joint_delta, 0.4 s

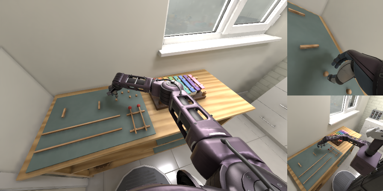R joints 77 10 -87 66 61 -52 30, 613 75 64, 0 0 -100, 84 55 0, 26, tips 12 20 105, 20 59 105, 6 58 105, -8 34 55, -18 32 50. Torso joints 611. Base. Head -13 47. Camera 129 -19 552, 66 -15 -73, -22 -97 0

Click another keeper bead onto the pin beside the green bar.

R475491496472489526489499t500500500i500500500m500500500r500500500l500500499 B500500500 E500500
